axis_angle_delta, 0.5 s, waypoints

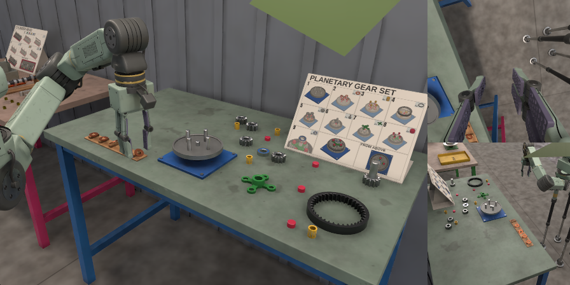R 455 -216 228, -1 0 -100, -92 39 0, 42. Base. Camera -124 -720 600, 80 42 -44, 47 -88 1

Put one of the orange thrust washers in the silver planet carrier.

position: 10.3 10.8 -3.8; rotation: 0.02 0.00 1.00 34.0
base: 0.0 0.0 0.0
